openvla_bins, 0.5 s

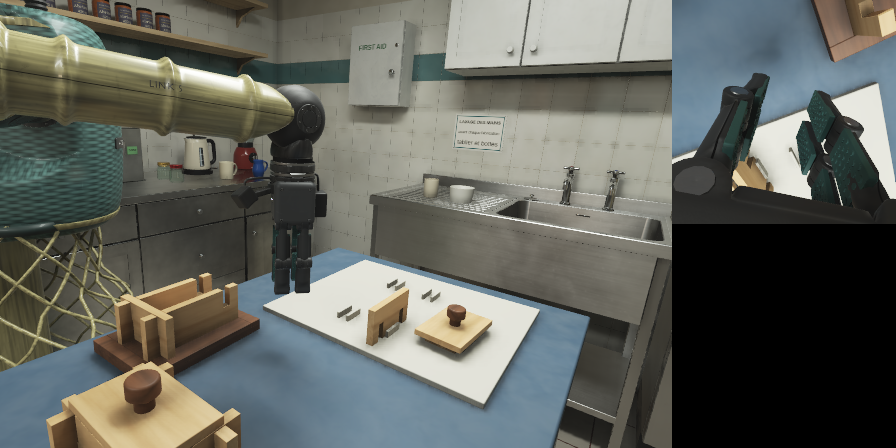R -69 78 601, -5 97 25, -23 -25 94, 38. Base. Camera 349, 4 -97 -25

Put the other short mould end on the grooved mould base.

193 126 143 131 59 109 86 128 128 128
